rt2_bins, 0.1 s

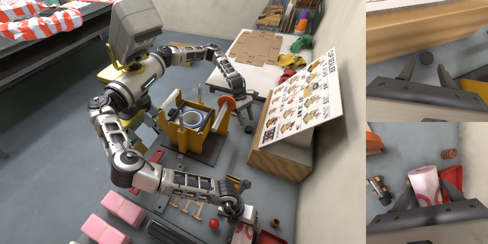R 665 -288 41, 47 1 -88, 88 0 47, 78. L 548 182 61, 51 -30 -81, -50 -87 1, 56. Base. Camera 565 -502 749, -34 58 -74, 89 46 -5

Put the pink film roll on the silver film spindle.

0 128 128 128 128 128 128 91 128 128 128 128 128 128 126 128 128 128
